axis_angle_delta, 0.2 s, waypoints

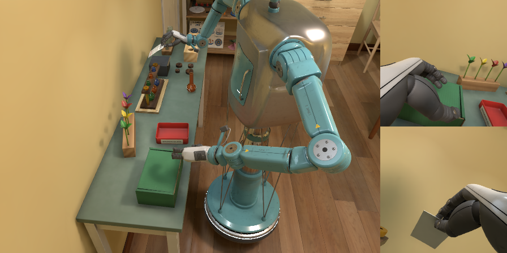R 395 -556 207, 88 5 -48, 48 -12 87, 0, tips 15 40 123, 21 50 124, 4 51 124. L 387 238 175, 20 -80 -57, -98 -21 -6, 56, tips 15 -11 125, 21 -82 125, 4 -82 125. Base. Camera 485 988 962, -11 -74 -67, -99 16 0

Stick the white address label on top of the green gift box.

right position: 2.3 4.9 1.3; rotation: -0.04 -0.91 0.41 2.5; thumb: 0.2 1.2 -0.4; index: -0.1 -0.8 -0.4; middle: 0.0 -0.4 -0.2
left position: 0.0 0.0 0.0; gripper: 5.6; thumb: 0.0 -0.1 0.0; index: 0.0 0.0 0.0
base: 0.0 0.0 0.0
